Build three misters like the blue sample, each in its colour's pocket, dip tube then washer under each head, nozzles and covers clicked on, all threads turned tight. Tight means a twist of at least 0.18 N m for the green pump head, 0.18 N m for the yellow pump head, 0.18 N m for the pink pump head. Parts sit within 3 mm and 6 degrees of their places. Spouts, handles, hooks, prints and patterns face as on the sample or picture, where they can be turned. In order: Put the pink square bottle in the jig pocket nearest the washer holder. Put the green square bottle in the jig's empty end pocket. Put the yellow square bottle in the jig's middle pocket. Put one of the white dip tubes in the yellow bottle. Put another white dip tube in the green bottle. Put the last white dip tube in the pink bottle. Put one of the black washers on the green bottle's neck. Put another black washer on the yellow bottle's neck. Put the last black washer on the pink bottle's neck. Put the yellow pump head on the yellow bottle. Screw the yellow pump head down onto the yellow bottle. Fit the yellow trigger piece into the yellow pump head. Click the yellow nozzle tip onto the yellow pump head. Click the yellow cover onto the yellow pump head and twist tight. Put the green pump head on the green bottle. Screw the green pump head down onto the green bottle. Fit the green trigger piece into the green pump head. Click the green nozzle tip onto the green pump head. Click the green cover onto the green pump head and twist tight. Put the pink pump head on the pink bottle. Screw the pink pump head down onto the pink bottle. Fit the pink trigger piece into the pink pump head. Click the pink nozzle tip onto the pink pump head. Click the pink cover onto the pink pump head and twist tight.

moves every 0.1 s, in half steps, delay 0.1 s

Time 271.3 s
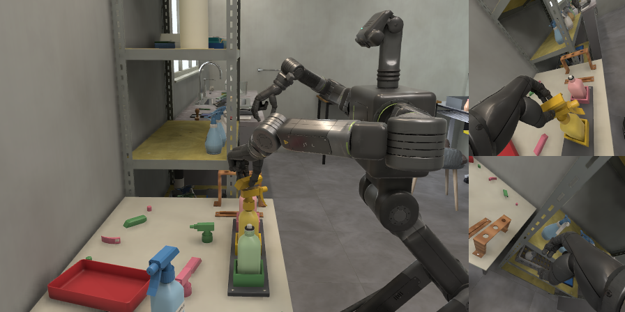C515 R531564638499600500400499503031t515524624i524569626m506570625r490540566l479539559e610543689 L510584503496596527553525419019t515471624i524438626m507437625r490457556l478458551e581538419

L502508492508508506500
L502508490510506506500
L502508492508504504500
L500508496
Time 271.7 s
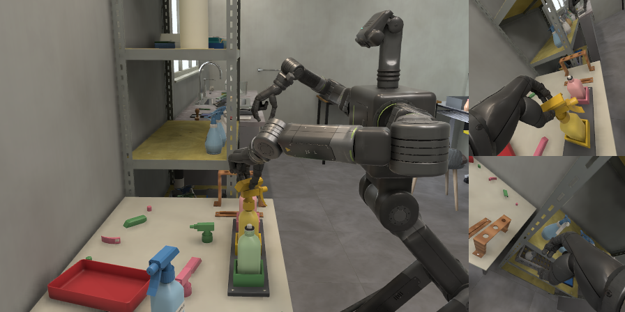C515 R531564638499600500400499503031t515524624i524569626m506570625r490540566l479539559e610543689 L510585502494595531548530418019t515471624i524438626m507437625r490457556l478458551e582540419

L500508500502502500500
L500504502
L498502504
L498500506
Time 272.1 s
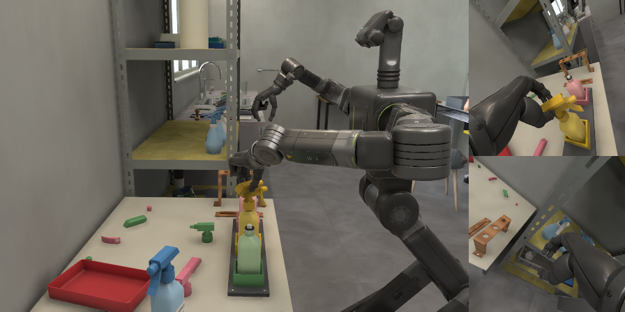C515 R531564638499600500400499503031t515524624i524569626m506570625r490540566l479539559e610543689 L510587502494594534547532418019t515471624i524438626m507437625r490457556l478458551e583542418

L498500508498500498500
L498502506492500496500
L498504506486500494500
L498504506482498495500
